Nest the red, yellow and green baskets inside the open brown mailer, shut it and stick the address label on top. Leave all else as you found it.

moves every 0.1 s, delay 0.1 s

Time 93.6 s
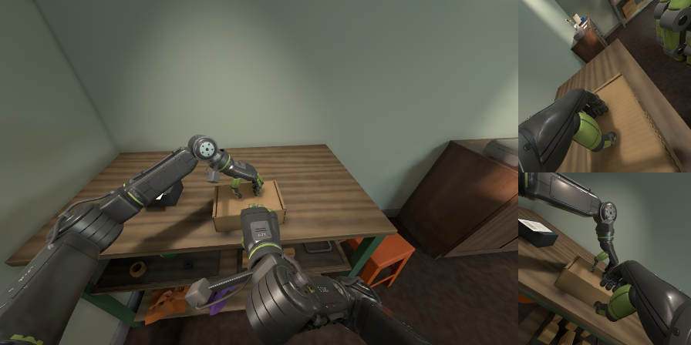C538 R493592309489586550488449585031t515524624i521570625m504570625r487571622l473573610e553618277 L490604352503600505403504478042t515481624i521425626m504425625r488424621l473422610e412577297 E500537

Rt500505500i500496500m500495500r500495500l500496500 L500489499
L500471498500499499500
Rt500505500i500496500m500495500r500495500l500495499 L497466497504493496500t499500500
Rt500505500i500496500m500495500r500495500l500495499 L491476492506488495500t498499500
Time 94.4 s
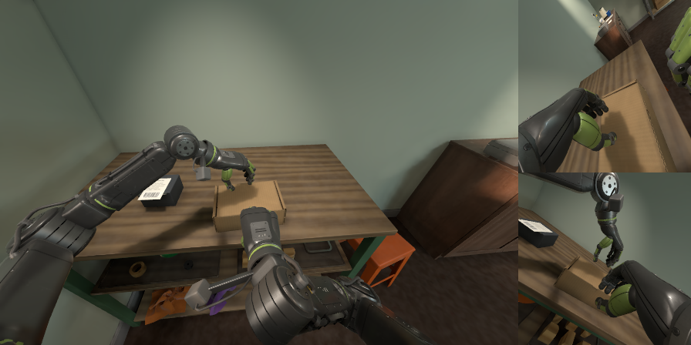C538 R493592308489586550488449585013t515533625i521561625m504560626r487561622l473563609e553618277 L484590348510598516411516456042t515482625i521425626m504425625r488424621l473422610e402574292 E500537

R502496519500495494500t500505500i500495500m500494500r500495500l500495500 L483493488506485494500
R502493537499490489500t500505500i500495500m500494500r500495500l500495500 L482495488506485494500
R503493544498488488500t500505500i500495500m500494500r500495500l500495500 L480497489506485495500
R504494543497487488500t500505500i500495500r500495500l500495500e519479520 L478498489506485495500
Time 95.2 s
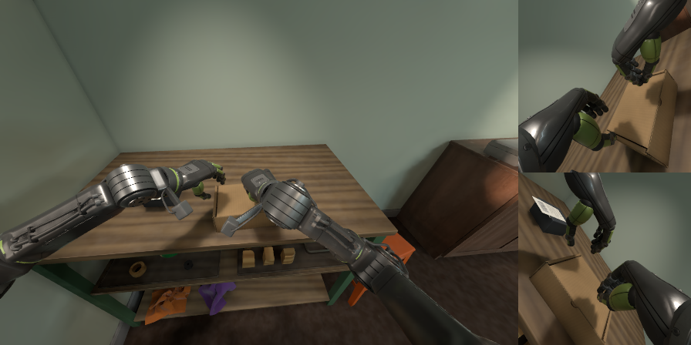C538 R497589338503591541447467578000t515544623i521552625m504549625r487551622l473553609e569600292 L463588339514589543447543427042t515482625i521425626m504425625r488424621l473422610e379577266 E500537

R512500529493485492500t501506498i499495499m500499500 L463507492506484495500
R513501526493485493500t500499500i499498499m501501500 L461507493506485495500
R514501523492485496500 L458509495506485495500
R516502520492485497500i500498499 L455510497506485496500
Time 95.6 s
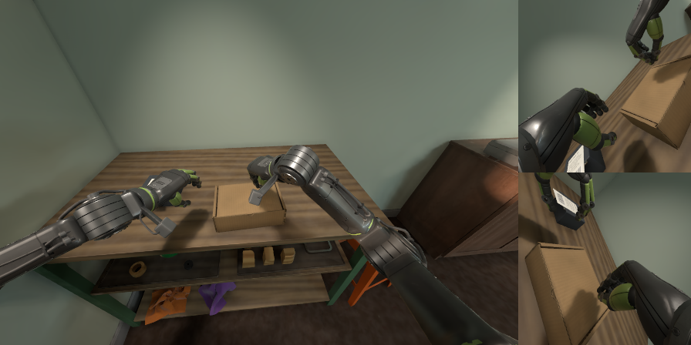C538 R502589348506594533430481568000t515543624i521553626m504550625r487551622l473553609e573594294 L448591337510585552467552422042t515482625i521425626m504425625r488424621l473422610e372576253 E500537

R517502518492484499500m500499500 L453510499506486496500
R517502516492484500500 L452510501506486496500
R517502514492484501500 L451510503506486496500
R517502513492484502500 L451509505506487496500
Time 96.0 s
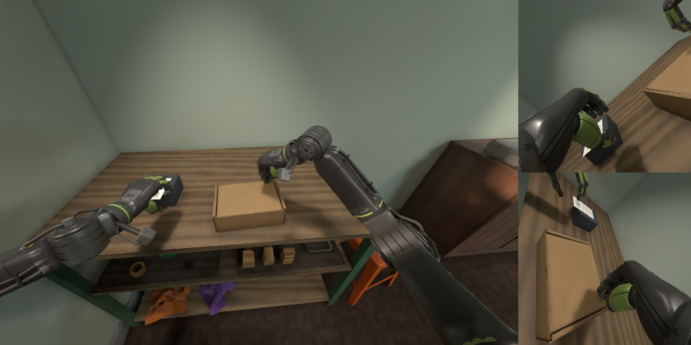C538 R509591357500598519413490549000t515543624i522553626m504549625r487551622l473553609e578588296 L423596338502578562490562422042t515482625i521425626m504425625r488424621l473422610e366563235 E500537

R517503512492484503500t500503499 L451509507505488496500
R517502511492484503500 L455508507504489497500
R517501510493484504500i500497499 L473505504503493498500
R516500508494485504500 L492500501
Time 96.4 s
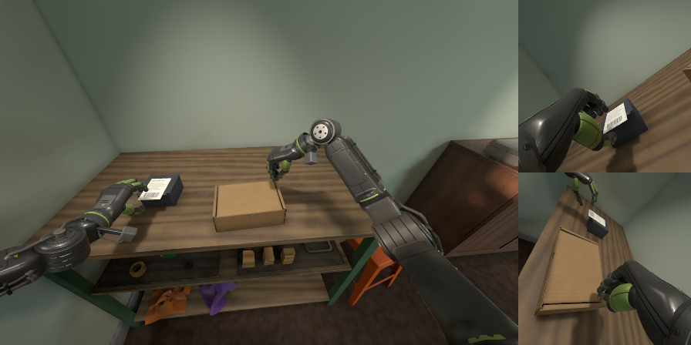C538 R515592361493599507405491530000t515543624i522553626m504549625r487551622l473553609e577584298 L406600341497575567504567426042t515482625i521425626m504425625r488424621l473422610e366556232 E500537

R510500504496490503500i499497499 L500498499
hold
hold
hold
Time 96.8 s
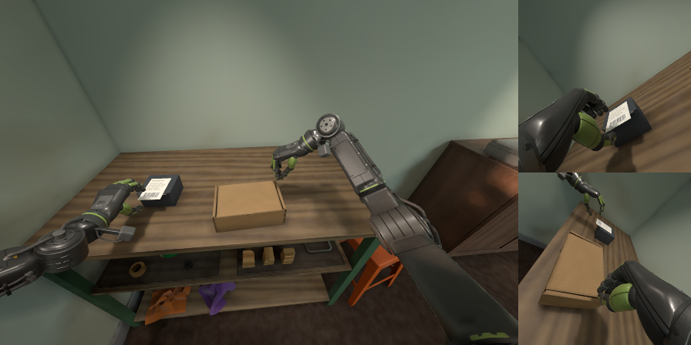C538 R518592363489599501402489519000t515543624i521553625m504549625r487551622l473553609e575581300 L405599342496574567505567426042t515482625i521425626m504425625r488424621l473422610e366556232 E500537

L501510508t500494500i500506500m500505500r500505500l500503500
L501520518499501501500
L500518522t500494500i500506500m500505500l500503500
L500509520t500495500i500507500m500505500r500505500l500503500e505525513
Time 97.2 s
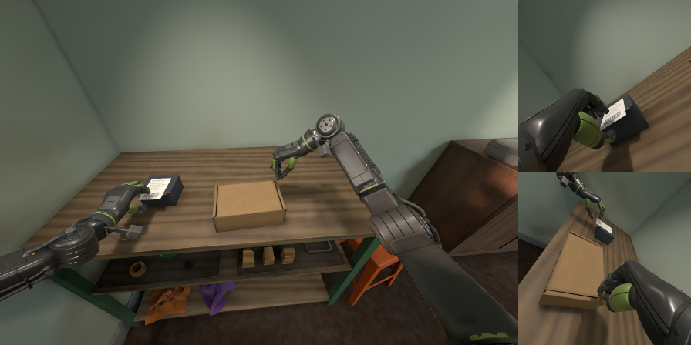C538 R518592363489599501402489519000t515543624i521553625m504549625r487551622l473553609e575581300 L405606348496575566504566425032t515477625i521430626m504429625r488429621l473425610e367567236 E500537

L501503511t500495500i500507500m500505500l500504500e503512509
Lt500495500i500507500m500505500r500504500
Lt500495500i500507500m500505500r500504500l500504500
L500498499t500495500i500507500m500505500r500504500l500505500
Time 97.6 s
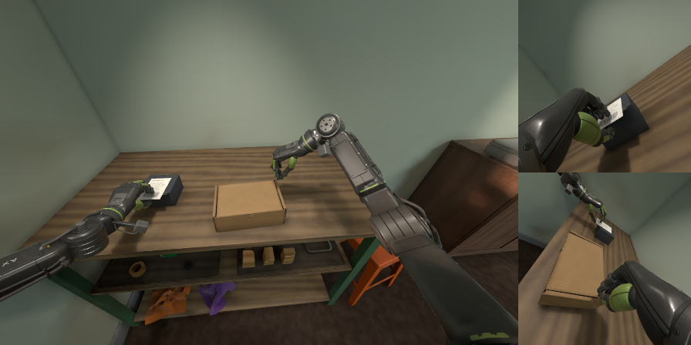C538 R518592362489599501402489519000t515543624i521553625m504549625r487551622l473553609e575581300 L405607351496575566503566425021t515472625i521438626m504435625r488433621l472429610e367570238 E500537

Lt500495500i500507500m500505500r500504500l500505500
Lt500495500i500507500m500505500r500504500l500505500
Lt500494500m500505500r500504500l500506500
Lt500495499i500502499m500505500r500504500l500506500
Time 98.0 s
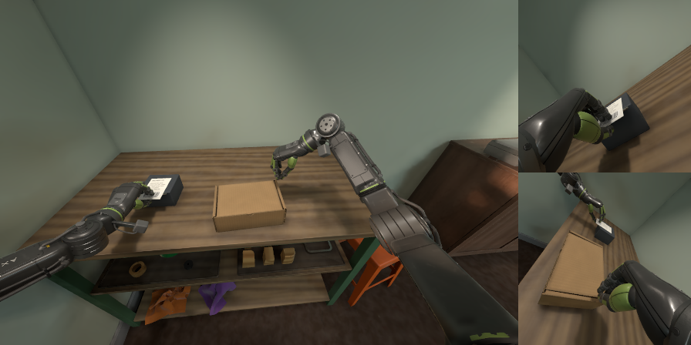C538 R518592363489599502402489519000t515543624i521553625m504549625r487551622l473553609e575581300 L405607351496575566504567425011t515468625i521444627m504441625r488438621l472435610e367570238 E500537

Lt500498499m500505500r500504500l500506500
Lm500503500r500504500l500506500
Lt501490497i500508498m500502499r500511500l500510500
L501500499500500500500t501488497i500508498
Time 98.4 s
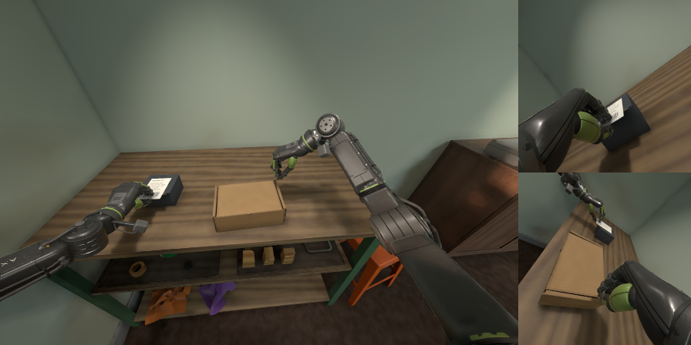C538 R518592363489599501402489519000t515543624i521553625m504549625r487551622l473553609e575581300 L405607351496574567503567426008t515468625i521445626m504444626r488443621l472442610e367570238 E500537

Ri500498499
Li499507498m500502499r500502499
R502499500 L501500500r500503499
R507499500501501499500 L501494500t501490497i499508497
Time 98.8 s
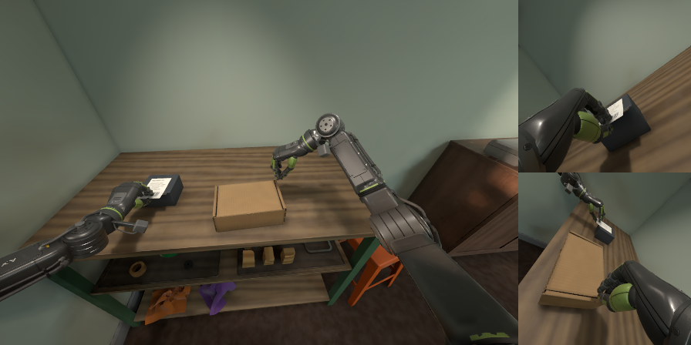C538 R518592363489599502402489519000t515543624i521553625m504549625r487551622l473553609e575581300 L405606351496574567503567426004t515465625i521447626m504445625r487449622l472449610e367570238 E500537

R512499499501502498500 L500487500t501489497
R510499499500502499500 L501479498t501489497i500509497r501503499
L502473495t500490497m500501499r501504498
L502467490i499510496r501502499l500501500
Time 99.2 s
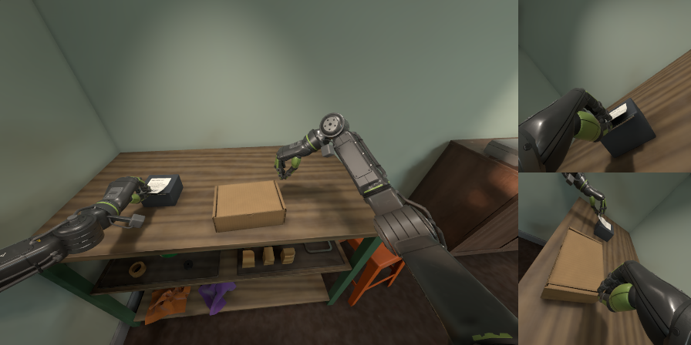C538 R522592363491600502403491521000t515543624i521553625m504549625r487551622l473553609e577581299 L405600351496575567503567426000t515460623i521449626m504446625r488452621l472449610e367567237 E500537

L501464488t501490497i499509496m500503499
L502460487t501489496i499510496m500504498
L506460488t502488496i499510496
L522465493501501499500t502487495i498511495m501505498
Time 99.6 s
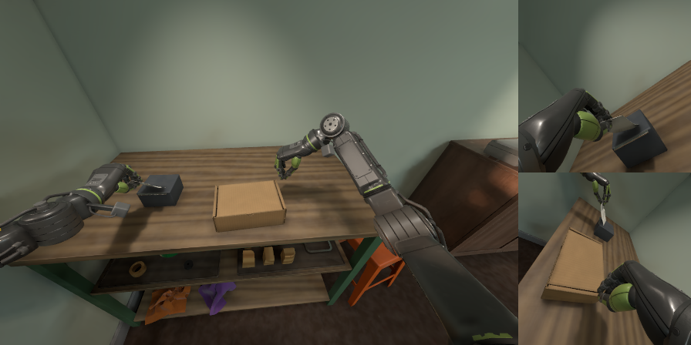C538 R522592363491600502403491521000t515543624i521553625m504549625r487551622l473553609e578581299 L405584346496575567503567426000t515460623i522450625m504445625r488453621l472450610e366557233 E500537

R501499499 L538471499503502499500
L547475502503503499500
L549476503503502499500
Ri500497499 L550478503503502499500e518537548
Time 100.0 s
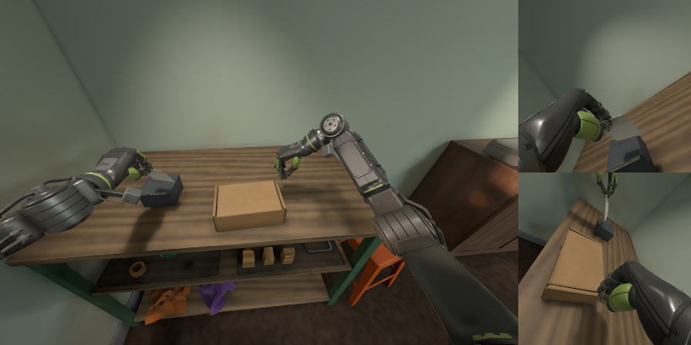C538 R522592363491600502403491521000t515543624i521553625m504549625r487551622l473553609e577581299 L424571346500572569502569428000t515459623i521450625m505446625r488453621l472450610e369570245 E500537

L550481503503502499500
L551484503503502499500
L553488503503502499500
L553491504503501499500
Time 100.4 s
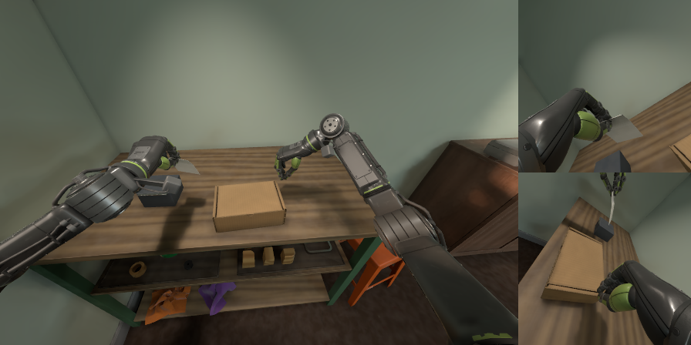C538 R522592363491600502403491521000t515543624i521553625m504549625r487551622l473553609e577581299 L446565348503569572501572431000t515459623i521450625m505446625r488453621l472450610e382582267 E500537

L553496505503500499500e545515547
L554502505502498500500e550512544
L553508505501497501500e553511538
L551515506501496501500e553512529
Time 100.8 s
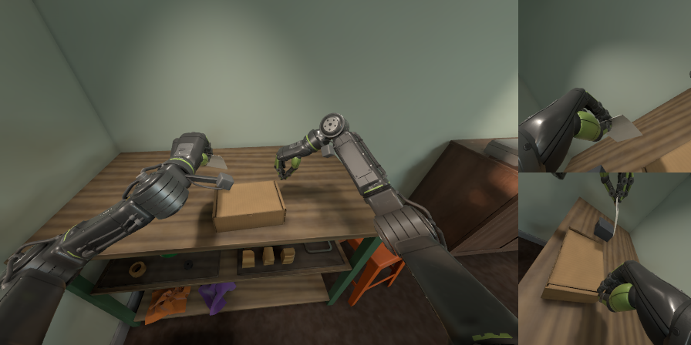C538 R522592363491600502403491521000t515543624i521553625m504549625r487551622l473553609e577581299 L466564350502567574503574433000t515459623i521450625m505446625r488453621l472450610e397587283 E500537

L549521506501494502500e553513522
L545527506500492502500e552513517
L539530506499492502500e546512511
L523519503499495502500
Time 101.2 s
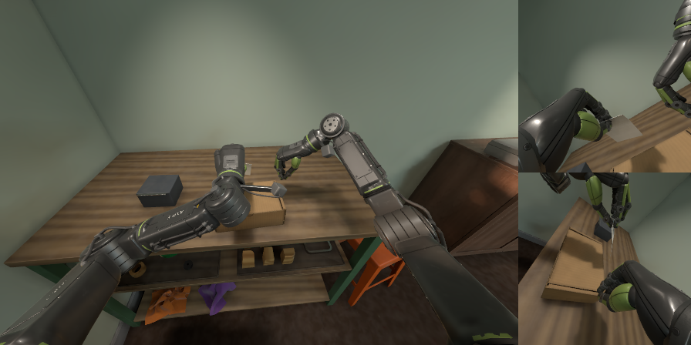C538 R522592362491600502403490521000t515543624i521553625m504549625r487551622l473553609e577581299 L486575353492567574508574434000t515459623i521450625m505446625r488453621l472450610e420592293 E500537

L507505500
hold
hold
L499499499
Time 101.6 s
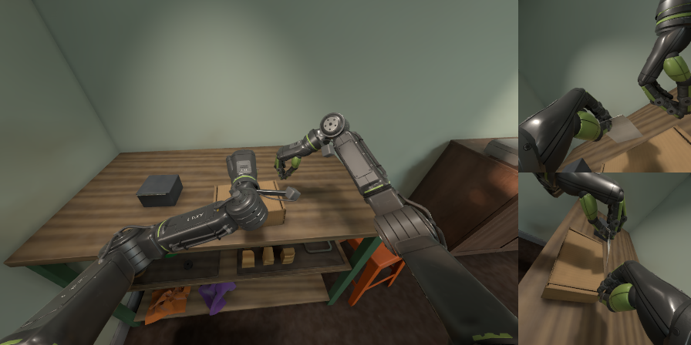C538 R522592362491600502403490521000t515543624i521553625m504549625r487551622l473553609e577581299 L490578354489567573509574433000t515459623i521450625m505446625r488453621l472450610e427594294 E500537

hold
hold
R499498499 L499500499t502488496m500505497
L498500499
hold
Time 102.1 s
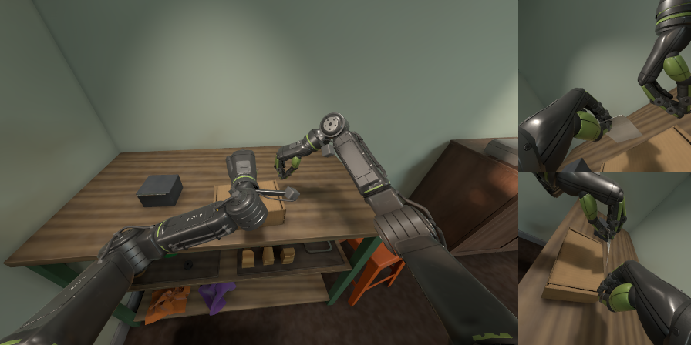C538 R521592363491600502403490521000t515543624i521553625m504549625r487551622l473553609e577581299 L490578354489567573509574433000t515460623i521450625m505446624r488453621l472450610e427594294 E500537

hold
hold
L498509491501503499500
R496499498 L497519483501506499500
R480501495 L498522479500505500500
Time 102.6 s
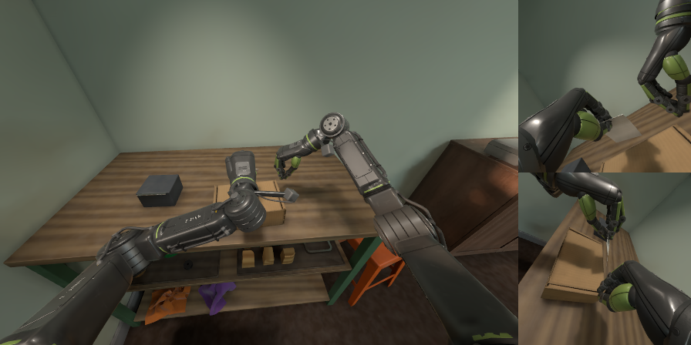C538 R521592362491600502403490521000t515543624i521553625m504549625r487551622l473553609e577581299 L490580353491567574508574434000t515460624i521450625m504447624r488453621l472450610e425596293 E500537

R463503493500499500500 L500521479500502500500
R456504493 L502523480e496512489
R455504493 L502525483e497511489
R457506492501499501500 L502527487e497512489
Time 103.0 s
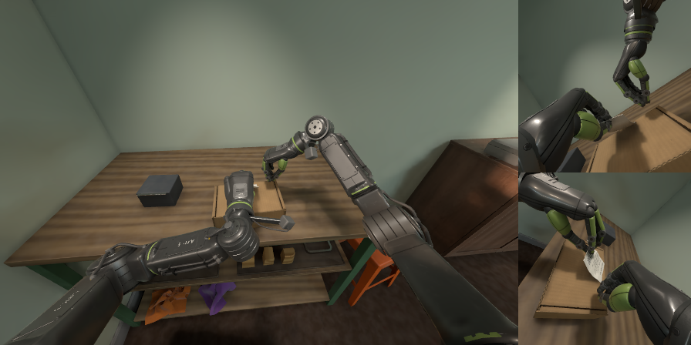C538 R509593361491600502403490520000t515543624i521553625m504549625r487551622l473553609e570582300 L490590344495567574505574433000t515460624i521450625m504447624r488453621l472450610e421602287 E500537

R461508492 L502526490
R472512494 L501515494
R483515497 L500504498
R493515498
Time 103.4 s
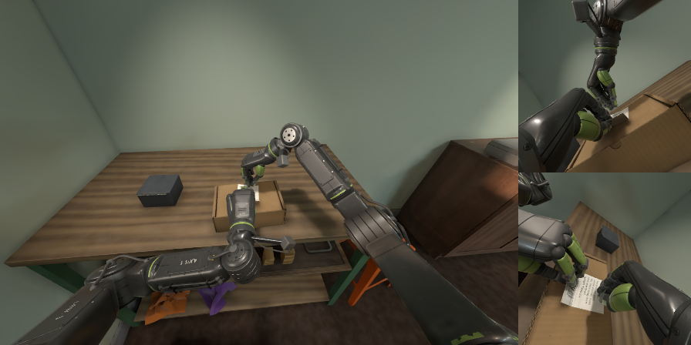C538 R492597358490599503402490519000t515543624i521553625m504549625r487551622l473553609e562584301 L491600340495567574505575434000t515460624i521450625m505447624r488453621l472450610e420607283 E500537

R498510499
R501505499
hold
hold
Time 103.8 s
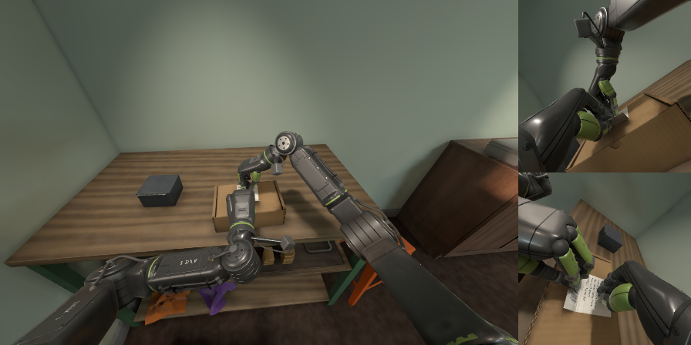C538 R490602358490599503402489519000t515543624i521553625m504549625r487551622l473553609e560587300 L491600340495567574505574433000t515460624i521450625m505447623r488452621l472450610e420607283 E500537

hold
R500502499
R500503499 Lt502488496i499512495m500503499r500502499
Rt501508497i499495498m500499499
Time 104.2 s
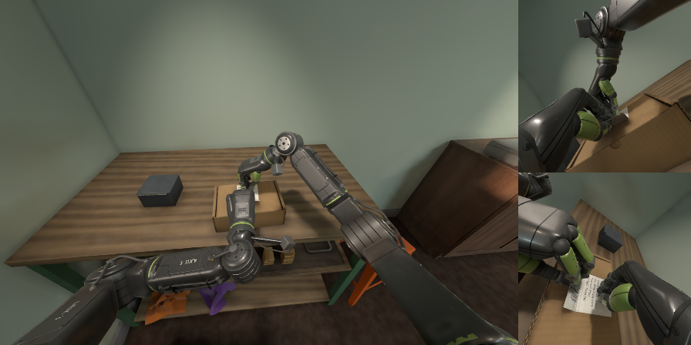C538 R490603358489599503403489519000t515543624i521553625m504549625r487551622l473553609e560587300 L491600340495567574505574433000t515460624i521450625m505447623r488452621l472450610e420607283 E500537

Rt503520492i499489496m500495498
Rt504530485i498483492m501493496
Rm501493496
Lt501491497i498509496m500502499
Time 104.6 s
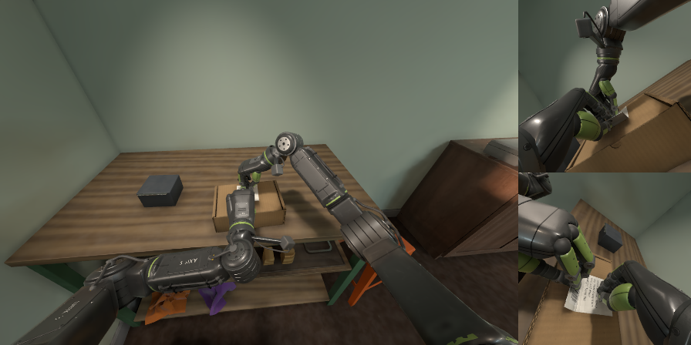C538 R490603358489599503403489519000t515547622i522552625m504549624r487551622l473553609e561587300 L490600340495567574505574433000t515460624i522450625m504448624r488452621l472450610e420607283 E500537

R501503499 L501499499t500497499i499503499m500501500r500501500
R501504499 L501498499t500501500i500499500m500499500r500499500l500499500
L500497499t500503500i501496500m500497500r500496500l500496500
L500496499t500505500i501492501m500494500r500496500l499495500
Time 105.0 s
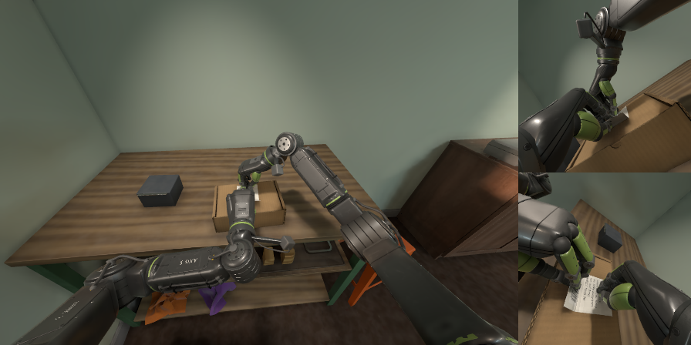C538 R490603358489599503403489519000t515548622i523552625m504549624r487551622l473553609e561587300 L490600340495567574505574433000t515462624i522449626m504448624r487451622l472450610e420607283 E500537

L501495498t500511500i500486500m500490501r501488500l500481501
Rt503518491i497487495m500495498 L501495496t500511499m500491501r500491500l500485500
Rt502509495i498492497m499498499 L501495495t501509499r500493499l501490499
Rt500500499i499497499m499500501 L501496493m500497501r500493500l501497499
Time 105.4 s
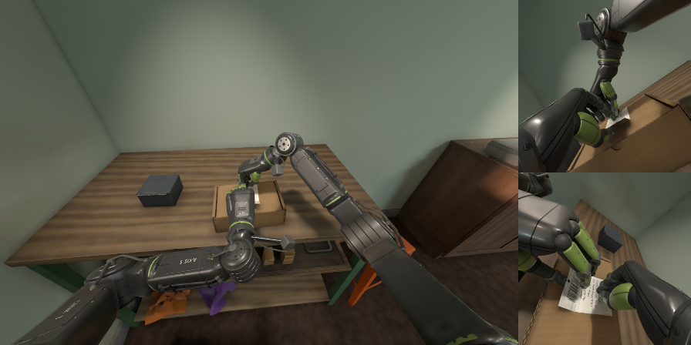C538 R490603358489599503403489519000t515548622i522553626m504549624r487551622l473553609e561587300 L490600340494567574505574433022t515474624i522436625m504438625r488440621l472434610e420607283 E500537

Rt500497500i500499500m499501501 L502497493i499500500
Rt500498500m500502501 L502497493t500499499
Rt501510496i499493498m500499500 L502498492t500498500
Rt503522489i498487494m501496498 L502498490t500497500
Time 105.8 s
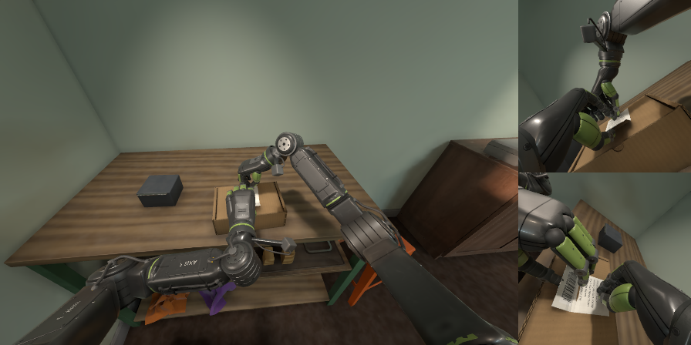C538 R490603358489599503403489519000t515544622i522552626m503548624r487551622l473553609e561587300 L491599338494567574505575434026t515477624i521436625m504436625r488435622l473432609e421607283 E500537

Rt504527486i498484492m501494497 L503497486t500497500
Rt504526486i498484492 L503496482t500497500
Rt504524487i497485493 L504495477t500497500
R501502499m501494497 L502492475t499496500e509513490
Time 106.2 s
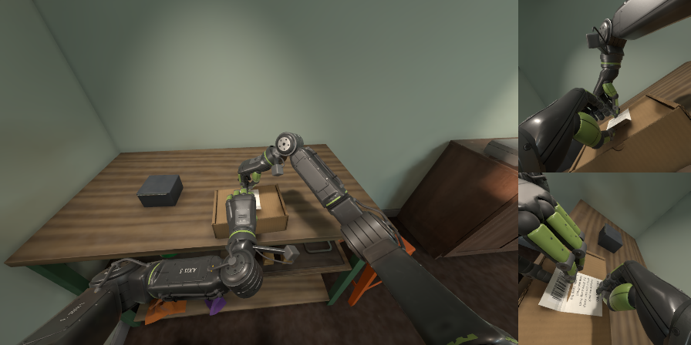C538 R490603358489599503403489519000t513549621i520551625m503549624r487551622l473553609e561587300 L491599333494567574505575434024t515475625i521436625m504436625r488434622l473432609e422609282 E500537

R501498500t506523488i502483492 L488485484e498515483
R500493498 L470483496e479506485
R501490487t505520490i504483493m501494497 L460484504498500500500t500499500
R503492477500500500500t504511494i502488495m501496498 L456486507495501500500
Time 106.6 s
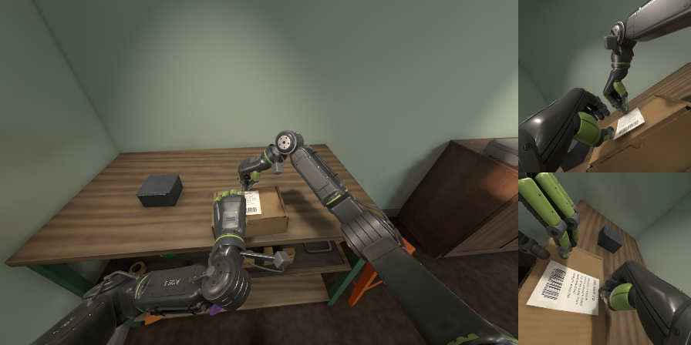C538 R490600356490599503402489519000t513550621i521553626m503549625r487551622l473553609e562587300 L481592328495568573505573432020t515471624i521436625m504436625r488434622l473432609e416611276 E500537

R504500480t502502498i501494498m500499500 L455488510492502500500e453478490
R502507489t500493501i498501501m500501501 L453491512490502499500e450472487
R501510496t500493501i499501501 L452492514489502499500e450469482
R501509498 L452492514488503499500e453467478
